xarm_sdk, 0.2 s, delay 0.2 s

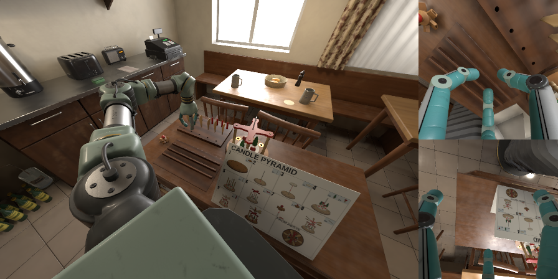R 402 -204 391, 0 0 -100, 0 100 0, 142, tips 0 -82 147, 71 41 147, -71 41 147. L 418 594 171, -1 0 -100, 99 13 -1, 33, tips 0 24 146, 22 -13 146, -21 -12 147. Base. Head 48 44. Camera 81 62 668, 48 53 -70, 74 -67 0
right.set_servo_cartesian([402.2, -204.2, 391.1, -180.0, -0.1, -180.0])
right.set_gripper_position(850)
right.move_thumb(0.0, -81.8, 146.7)
right.move_index(70.7, 40.8, 146.7)
right.move_middle(-70.7, 40.8, 146.7)
left.set_servo_cartesian([418.4, 594.2, 170.7, -179.5, 0.2, 97.4])
left.set_gripper_position(200)
left.move_thumb(0.0, 24.5, 146.3)
left.move_index(21.5, -12.6, 146.4)
left.move_middle(-21.3, -12.4, 146.5)
base.move(0.0, 0.0, 0.0)
head.move(47.8, 44.4)

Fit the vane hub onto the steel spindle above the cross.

right.set_servo_cartesian([401.9, -204.2, 391.3, -180.0, -0.1, -180.0])
left.set_servo_cartesian([350.6, 673.8, 125.6, -179.7, 0.0, 107.9])
left.set_gripper_position(203)
left.move_thumb(0.0, 24.7, 146.3)
left.move_index(21.7, -12.9, 146.5)
left.move_middle(-21.6, -12.6, 146.6)
